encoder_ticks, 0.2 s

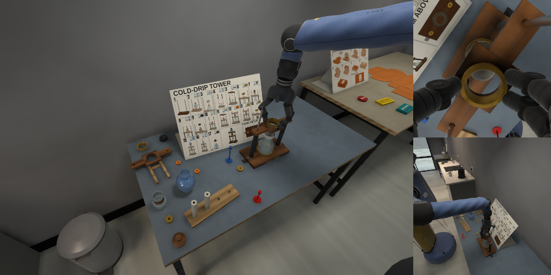R joints 118 51 -130 98 -71 16 -93, 769 -448 225, -2 0 -100, -68 -73 1, 50, tips 0 -36 176, 15 36 178, -15 37 178. Torso joints 673. Base. Head -10 43. Camera 138 -22 774, 72 -13 -69, -18 -98 0
3393,2623,566,3165,1242,2225,984,50,0,-36,176,15,36,178,-15,37,178,673,0,0,2048,1932,2538

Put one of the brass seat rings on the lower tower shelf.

3390,2624,566,3164,1244,2222,985,35,0,-26,174,15,29,177,-15,30,176,673,0,0,2048,1932,2538
